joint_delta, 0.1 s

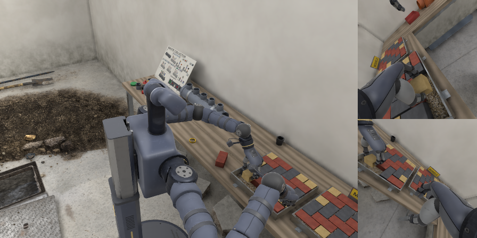R joints 81 98 -62 127 91 -69 20, 410 -380 1011, 0 0 -100, 98 20 0, 55, tips 15 12 125, 24 82 125, 6 81 126, -10 40 66, -22 39 60. L joints 75 16 -77 91 80 -62 -7, 497 -98 878, -1 0 -100, -19 98 0, 42, tips 15 -17 124, 23 -75 126, 6 -75 126, -10 -43 56, -22 -41 51. Torso joints 610. Base. Camera -215 -871 1875, 32 76 -56, 93 -37 2

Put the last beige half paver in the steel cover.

R500500500501500500501501t500500500i500501500m500501500r500500500l500500500 L495478493476490512497485t503464489i498520495m499519494r500500500l501500500 B500500500
